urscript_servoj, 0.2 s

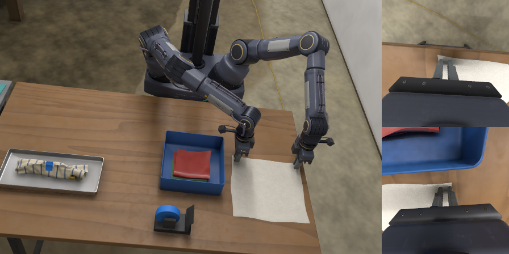R joints -25 80 37 51 -55 77 -28, 508 183 14, 1 0 -100, -100 0 -1, 12. L joints 34 41 17 79 -35 58 -94, 513 426 14, 1 0 -100, 100 0 1, 11. Torso joints 415. Base. Camera 1533 -121 1248, -68 7 -73, -3 99 12
servoj([-0.4366, 1.4026, 0.6532, 0.8918, -0.9599, 1.3384, -0.4839]) # right
rq_move(228) # right
servoj([0.5970, 0.7186, 0.2905, 1.3741, -0.6115, 1.0078, -1.6428]) # left
rq_move(230) # left
set_torso([0.415])
set_base([0.000, 0.000, 0.0000])

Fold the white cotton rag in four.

servoj([-0.4293, 1.3467, 0.6464, 1.0537, -0.9538, 1.2846, -0.3853]) # right
servoj([0.6293, 0.6485, 0.2807, 1.5099, -0.6182, 0.9442, -1.6299]) # left
rq_move(223) # left
